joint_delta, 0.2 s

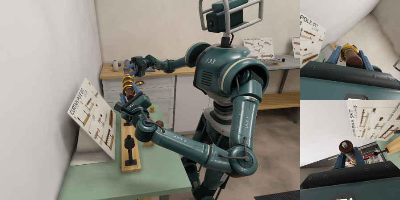R joints 37 58 -33 129 -129 29 118, 495 -126 315, 72 69 -8, -13 1 -99, 27. L joints 35 48 -28 97 -26 51 -40, 500 149 319, 19 -94 27, -78 2 63, 53. Torso joints 477. Base. Camera 518 833 605, -14 -89 -43, -99 16 -1

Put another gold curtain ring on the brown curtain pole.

R495498504500499497501473 L499501501501500500500490 B500500500
